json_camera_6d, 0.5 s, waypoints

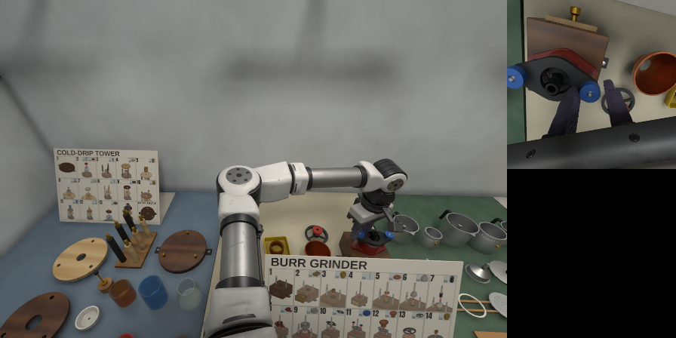R 323 194 668, 0 79 61, -92 24 -32, 31. Base. Camera 1482, 0 -80 -60
{"arm": {"position": [0.323, 0.194, 0.668], "rotation": [0.397, 0.557, -0.730, -0.918, 0.241, -0.315], "gripper": 0.031}, "base": [0.000, 0.000, 0.000]}

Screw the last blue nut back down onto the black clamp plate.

{"arm": {"position": [0.324, 0.194, 0.668], "rotation": [0.999, 0.030, -0.044, -0.053, 0.606, -0.794], "gripper": 0.031}, "base": [0.000, 0.000, 0.000]}
